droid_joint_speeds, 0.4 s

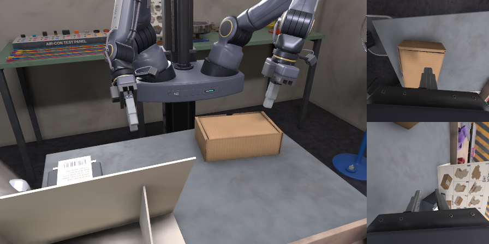R joints -30 37 -54 124 -46 -33 -53, 523 -266 123, 75 8 -66, 66 3 75, 35. L joints 21 46 45 86 138 -64 -58, 533 123 146, 4 -24 -97, 100 -5 5, 0. Torso joints 528. Base. Camera 1225 -286 495, -86 19 -47, 22 97 -1

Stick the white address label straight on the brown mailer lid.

[0.98, 0.36, 0.11, -0.26, -0.01, -1.26, -0.29, 0.69, 0.00, 0.00, 0.00, 0.00, 0.00, 0.00, 0.00, 1.00, 0.001, 0.000, 0.000, 0.000]
